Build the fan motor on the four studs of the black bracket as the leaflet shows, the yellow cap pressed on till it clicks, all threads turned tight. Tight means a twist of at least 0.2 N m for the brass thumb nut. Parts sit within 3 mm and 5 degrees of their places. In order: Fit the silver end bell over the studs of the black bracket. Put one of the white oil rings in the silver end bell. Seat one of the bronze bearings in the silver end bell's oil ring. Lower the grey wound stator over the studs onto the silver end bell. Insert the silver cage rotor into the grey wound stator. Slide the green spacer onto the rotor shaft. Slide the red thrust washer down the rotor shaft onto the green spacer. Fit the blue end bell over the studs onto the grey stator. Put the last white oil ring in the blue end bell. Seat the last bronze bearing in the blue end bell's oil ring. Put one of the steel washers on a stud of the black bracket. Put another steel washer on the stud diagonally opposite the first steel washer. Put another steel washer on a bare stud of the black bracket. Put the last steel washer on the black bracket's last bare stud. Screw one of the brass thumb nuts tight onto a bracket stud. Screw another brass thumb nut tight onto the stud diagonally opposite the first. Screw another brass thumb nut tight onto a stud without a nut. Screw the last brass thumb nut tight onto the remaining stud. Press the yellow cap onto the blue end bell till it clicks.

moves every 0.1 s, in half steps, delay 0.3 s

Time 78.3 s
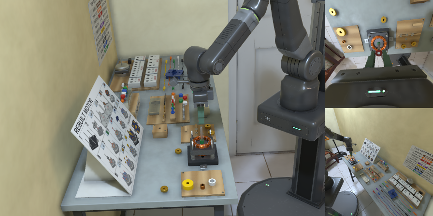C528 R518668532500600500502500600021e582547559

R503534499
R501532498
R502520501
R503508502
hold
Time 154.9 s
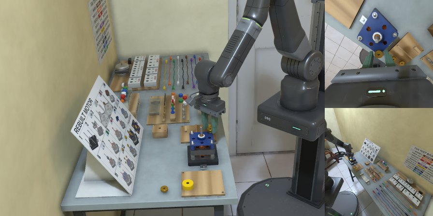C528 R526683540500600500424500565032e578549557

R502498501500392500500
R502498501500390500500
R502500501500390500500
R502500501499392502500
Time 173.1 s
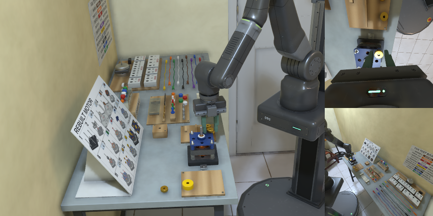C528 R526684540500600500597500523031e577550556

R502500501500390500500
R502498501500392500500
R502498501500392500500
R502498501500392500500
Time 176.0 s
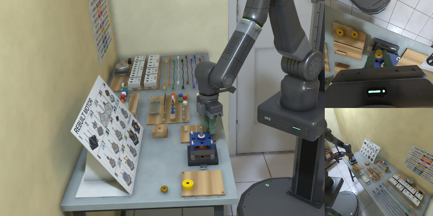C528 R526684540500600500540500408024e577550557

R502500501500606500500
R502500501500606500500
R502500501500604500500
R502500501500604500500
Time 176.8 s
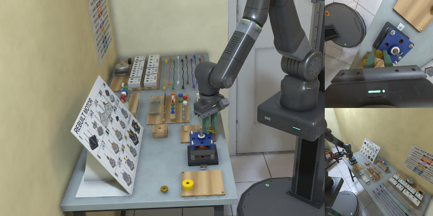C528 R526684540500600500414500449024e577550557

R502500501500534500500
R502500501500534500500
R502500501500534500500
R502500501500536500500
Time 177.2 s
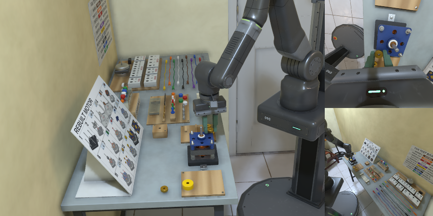C528 R526684540500600500401500486024e577550556

R502498501500536500500
R502498501500534500500
R502498501499534502500
R500498500499536502500
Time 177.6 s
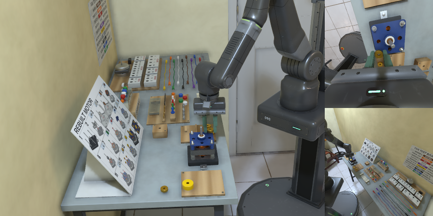C528 R527684540500600500401500513024e577550556

R500498500500536500500
R502498501500490500500
hold
hold
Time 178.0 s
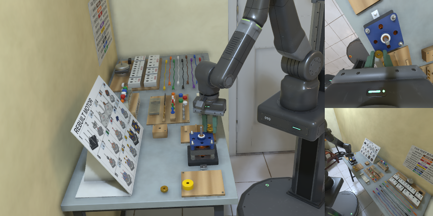C528 R527684540500600500408500539024e577550557

hold
hold
R502498501500500500510
R502498501500500500509
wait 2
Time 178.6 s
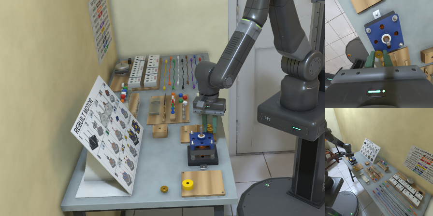C528 R527684540500600500405500532023e577550557

R502496501
R502484501
R502478501
R502486501
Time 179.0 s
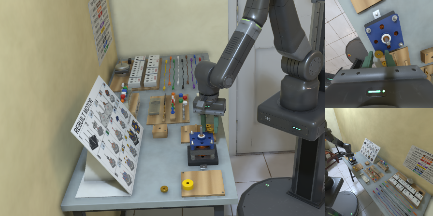C528 R527684540500600500405500532033e577550557

R502494501
R502498501
R502498501499500502480
hold
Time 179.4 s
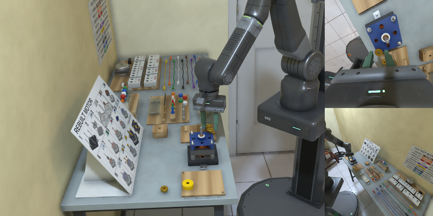C528 R526681540500600500405500532032e579549558

hold
hold
R502502501
R502506501
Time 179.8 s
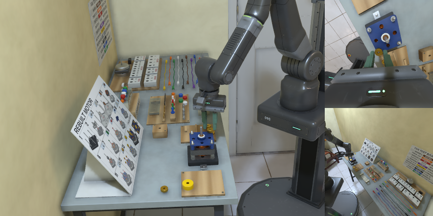C528 R526681540499600500405499532015e580548558

R502510501
R502510501
R502514501500506500500
R502514501500526500500
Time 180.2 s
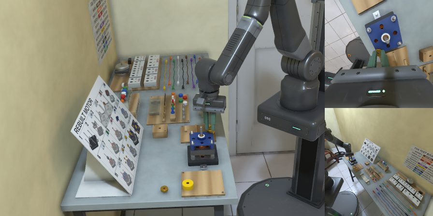C528 R526682540499600500405499532012e579549558

R502514501500546500500
R503514499500554500500
R501514498500556500500
R501514498500556500500
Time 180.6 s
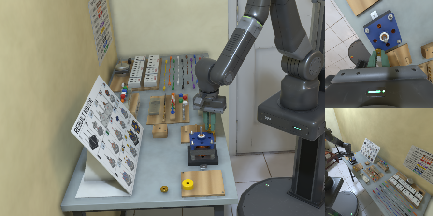C528 R527682540499600500410500544012e579549558

R501514498500556500500
R501514498500556500500
R500500500500502500500
hold
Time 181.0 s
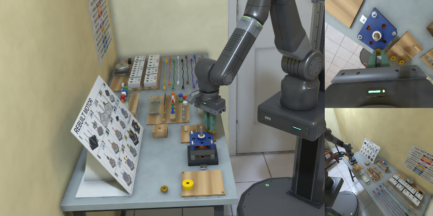C528 R527682541500600500433500574012e579549558

hold
R500500500
hold
R500502500
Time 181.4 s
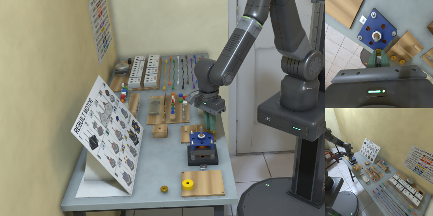C528 R527682540500600500433500575012e579549558

R501508498
R499510497
R499512497
R499514497499506502500
R499514497499522502500
R499514497500536500500
R499514497500540500500
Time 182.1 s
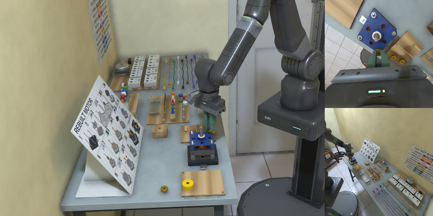C528 R527682540500600500433500575012e578549558

R499514497500540500500
R498514499500540500500
R498514499500542500500
R498512499500542500500
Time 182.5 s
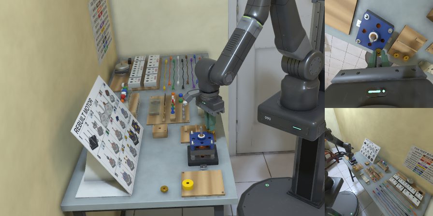C528 R527682540500600500451500587012e579549558

R500514500500532500500
R499514502500516500500
hold
hold
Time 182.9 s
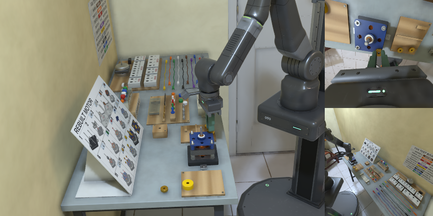C528 R527682540500600500479500598012e579549558

hold
R500516500500502500500
R500520500
hold
R499520502500508500500
R499522502500520500500
R500522500500530500500
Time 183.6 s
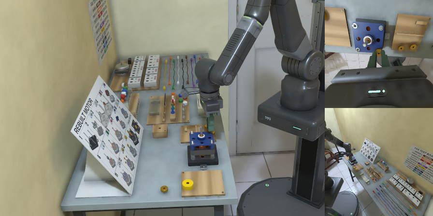C528 R527682540500600500486500599012e578549557

R500520500500534500500
R500520500500528500500
hold
hold
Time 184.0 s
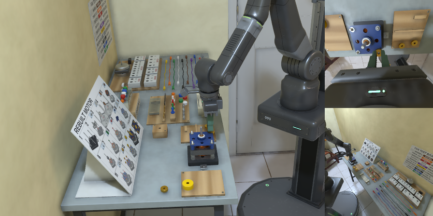C528 R527682540500600500501500600012e578549557

hold
R500522500
R500524500500504500500
R500524500500512500500
R500524500500522500500
R501524498500528500500
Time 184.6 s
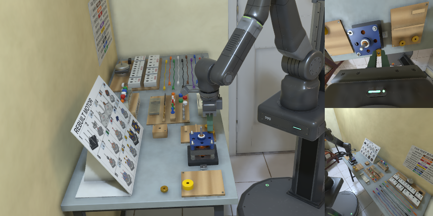C528 R527682540500600500510500600012e578549558

R501526498500528500500
R501526498500520500500
hold
hold
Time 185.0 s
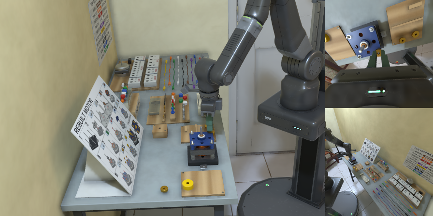C528 R526682540500600500524500597012e578549557

R501500498500502500500
R501498498500502500519
R501496498
R502490501
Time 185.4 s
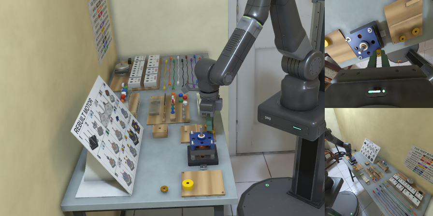C528 R526682540500600500529500596012e578549558

hold
hold
hold
hold
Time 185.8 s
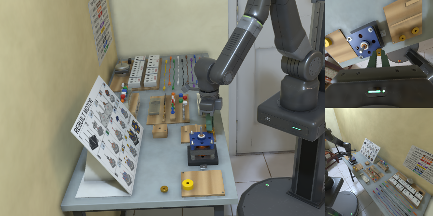C528 R526681540500600500530500595017e579548558

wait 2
R502478501
R502456501500500500503
R502446504500496500500
R503452506500490500500
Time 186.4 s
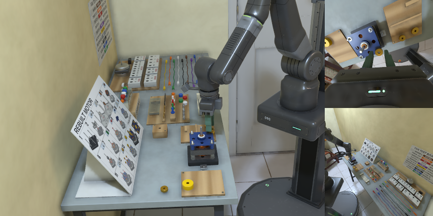C528 R526680540500600500530500595031e580548558

R504478514500468500500
R505504524500446500500
R505518531500436500500
R505520531500434500500
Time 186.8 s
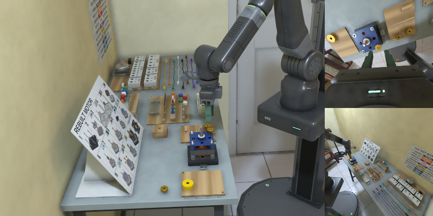C528 R527670541500600500523500597034e586544563

R505522531500434500500
R505522531500432500500
R506522529500432500500
R504524528500432500500
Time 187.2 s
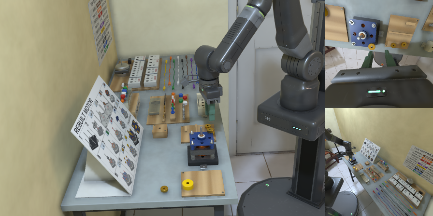C528 R527674547500600500475500597034e585544565

R505532531502432501500
R506540534501432503500
R506544534499432502500
R507546532500434500500
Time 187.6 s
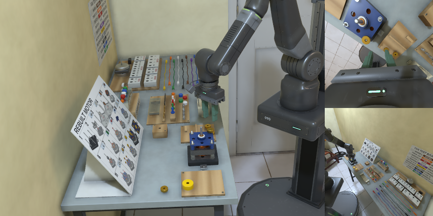C528 R528679554500600500430501571034e582545566

R504542528500436500500
R505538526500440500500
R504530521502454501500
R502520513502470501500
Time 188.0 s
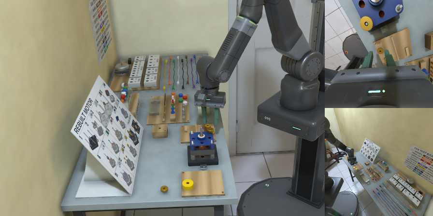C528 R529689561500600499404500527034e574549565

R503510506500486500500
R502502504500494500500
hold
hold
